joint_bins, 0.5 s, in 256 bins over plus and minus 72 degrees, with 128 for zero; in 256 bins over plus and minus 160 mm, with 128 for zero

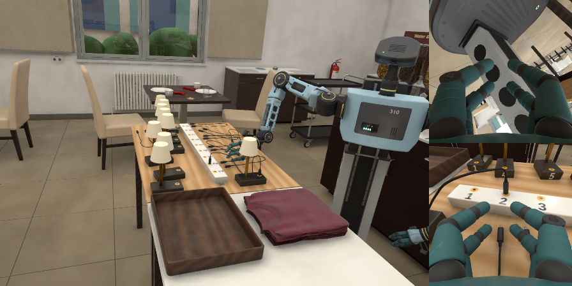R joints 61 126 -130 117 -67 -49 -108, 229 -632 866, 76 -56 -32, -59 -81 0, 26, tips 19 -21 131, 19 21 131, -19 21 131, -19 -21 131. L joints -6 33 -97 32 7 51 -146, -27 223 477, -10 -77 -63, 66 -53 53, 17, tips 19 17 131, 19 -17 131, -19 -16 131, -19 17 131. Torso joints 671. Base. Camera 1579 -200 1465, -87 -34 -36, -38 92 7

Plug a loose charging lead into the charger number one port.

128 127 128 127 128 128 128 59 128 128 128 128 128 128 128 128 128 128 128 128 128 128 128 128 128 128 128 40 128 128 128 128 128 128 128 128 128 128 128 128 128 128 128 128
